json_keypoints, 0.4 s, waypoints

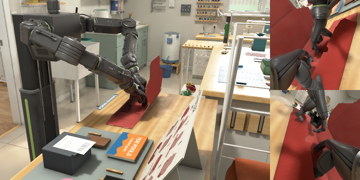R 529 -37 14, 1 1 -100, 62 78 1, 70, tips 12 -3 104, 19 79 105, 4 80 104, -8 33 55, -18 33 49. L 502 64 41, 2 -1 -100, -87 50 -2, 30, tips 13 -10 91, 13 -69 91, 5 -36 63, -8 -34 55, -18 -33 50. Base. Camera 879 -1169 535, -29 89 -34, 95 31 2
{"right": {"points": [528.3, -37.8, 133.5, 500.9, -72.3, 13.1, 557.0, -1.6, 14.0], "thumb": [12.0, -3.0, 104.1], "index": [19.4, 79.5, 105.3], "middle": [4.5, 80.2, 104.1], "ring": [-8.0, 33.5, 55.0], "little": [-17.6, 33.3, 49.5]}, "left": {"points": [499.2, 65.2, 161.1, 480.2, 76.1, 40.5, 523.2, 51.4, 41.7], "thumb": [13.1, -10.3, 90.8], "index": [12.8, -68.8, 91.5], "middle": [4.8, -36.3, 62.6], "ring": [-8.4, -33.8, 55.2], "little": [-18.1, -32.7, 50.3]}, "base": [0.0, 0.0, 0.000]}

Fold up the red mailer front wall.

{"right": {"points": [527.6, -39.0, 117.1, 499.9, -73.1, -3.0, 554.6, -3.9, -2.9], "thumb": [12.2, -1.2, 105.0], "index": [19.5, 79.7, 105.4], "middle": [5.5, 79.6, 105.3], "ring": [-8.1, 33.4, 55.0], "little": [-17.4, 33.4, 49.5]}, "left": {"points": [510.0, 63.6, 157.3, 489.4, 75.3, 37.3, 530.7, 51.0, 37.4], "thumb": [9.9, -12.3, 90.1], "index": [11.9, -69.5, 91.7], "middle": [4.8, -36.2, 62.6], "little": [-17.9, -32.7, 50.4]}}
